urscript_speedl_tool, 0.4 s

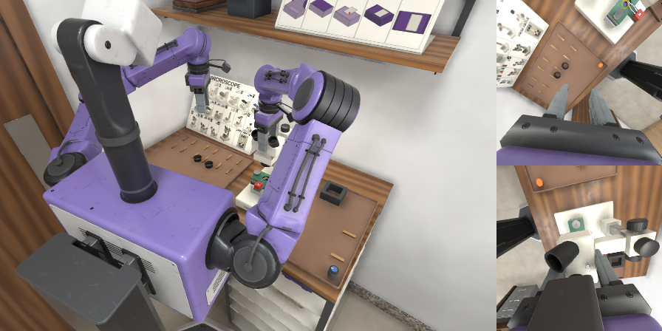R 63 529 750, 1 100 1, 56 -2 83, 56. L -158 467 883, 1 100 1, -10 1 -100, 41. Base. Camera 812, 0 64 77, 100 0 0

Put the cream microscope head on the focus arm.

speedl(in_tool([0.001, 0.003, 0.015, 0.00, 0.00, 0.00]), a=5) # right
rq_move(131) # right
speedl(in_tool([0.000, 0.000, 0.000, 0.00, 0.00, 0.00]), a=5) # left
rq_move(145) # left
set_base([0.000, 0.000, 0.000])
